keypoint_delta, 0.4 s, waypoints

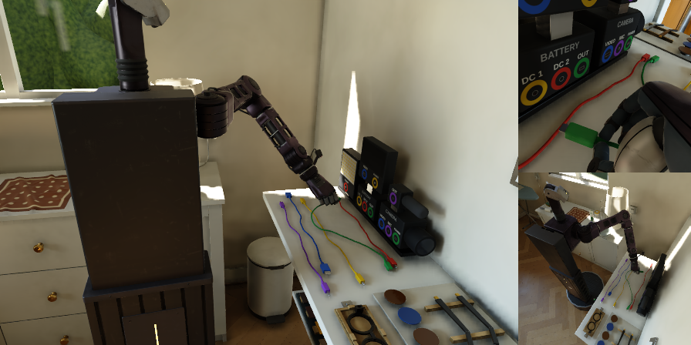R 250 548 1042, 41 88 22, 46 1 -89, 0, tips 15 31 90, 16 46 92, 5 37 56, -8 35 50, -18 34 45. Base. Camera 592, 0 39 92, 100 -1 0

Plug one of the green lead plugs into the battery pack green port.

R516503473513502472502502468t500503499i500497498m500500500r500500499l500500499 B500500500
